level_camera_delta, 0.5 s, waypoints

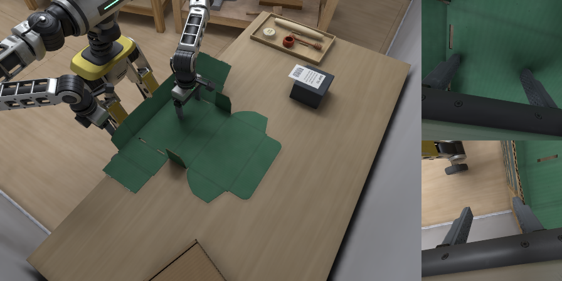R -348 740 527, 8 99 12, 83 0 -56, 64. L -79 782 649, 1 100 0, -54 0 -84, 96. Base. Camera 1696, 0 84 54, 100 0 0

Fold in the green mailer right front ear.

R580502497500500500501 L500512500500500500501 B500500500
